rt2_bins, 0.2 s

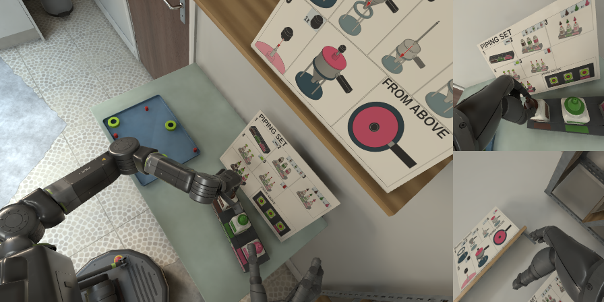R 531 -122 553, 63 77 11, 73 -63 26, 96, tips 15 -12 123, 21 106 124, 4 106 125, -13 107 122, -28 104 102. L 604 106 171, 6 -17 -98, -91 -41 2, 8, tips 15 -32 124, 16 -65 125, 7 -44 67, -10 -41 59, -21 -40 54. Base. Camera 359 -83 1067, 30 34 -89, 88 -45 13

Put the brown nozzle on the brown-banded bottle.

0 128 128 128 128 128 128 0 128 128 128 128 128 128 128 128 128 128 128 128 128 128 128 128 127 127 121 126 128 255 128 128 128 128 128 128 128 128 128 128 128 128 128 128 128 128 128 128
